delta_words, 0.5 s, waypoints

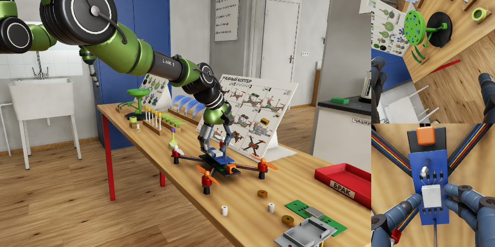R 95 295 733, 0 100 1, -91 0 -42, 31, tips 0 -24 145, 12 23 147, -12 24 147. L -390 83 1200, 21 70 68, -21 72 -66, 126, tips 0 75 145, 12 -74 147, -12 -74 147. Base. Camera 1148, 0 27 96, 100 1 0

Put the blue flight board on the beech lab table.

R right 0 close 9t500504500i500495500m500495500 L right 0 B500500500
